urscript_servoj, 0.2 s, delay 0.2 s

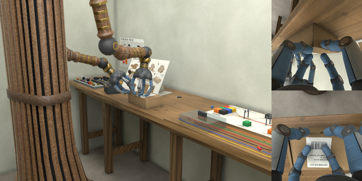R joints 0 9 -4 76 4 -93 -19, 557 -197 90, -15 6 -99, 91 39 -11, 55, tips 0 -38 179, 38 0 179, -1 36 179, -37 0 179. L joints -16 5 0 69 46 -51 -117, 602 -70 83, 27 -66 -70, 44 73 -52, 37, tips 0 28 178, 18 -9 172, 0 -28 179, -28 0 179. Torso joints 703. Base. Camera -1089 -1367 594, 78 58 -23, 59 -81 -1
servoj([0.0021, 0.1612, -0.0658, 1.3220, 0.0770, -1.6269, -0.3393]) # right
rq_move(184) # right
set_thumb([0.000, -0.038, 0.179]) # right
set_index([0.038, 0.000, 0.179]) # right
set_middle([-0.001, 0.036, 0.179]) # right
set_ring([-0.037, 0.000, 0.179]) # right
servoj([-0.2785, 0.0849, 0.0022, 1.1959, 0.7950, -0.8972, -2.0506]) # left
rq_move(207) # left
set_thumb([0.000, 0.028, 0.178]) # left
set_index([0.018, -0.009, 0.172]) # left
set_middle([0.000, -0.028, 0.179]) # left
set_ring([-0.028, 0.000, 0.179]) # left
set_torso([0.703])
set_base([0.000, 0.000, 0.0000])

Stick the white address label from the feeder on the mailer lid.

servoj([-0.0093, 0.1080, -0.0732, 1.3791, 0.0735, -1.6179, -0.3202]) # right
rq_move(181) # right
set_middle([0.000, 0.038, 0.180]) # right
set_ring([-0.040, 0.000, 0.180]) # right
servoj([-0.2862, 0.0632, -0.0059, 1.2382, 0.7632, -0.8884, -2.0194]) # left
set_index([0.076, 0.030, 0.183]) # left
set_ring([-0.028, 0.000, 0.178]) # left
set_torso([0.702])
set_base([0.000, 0.000, -0.0009])
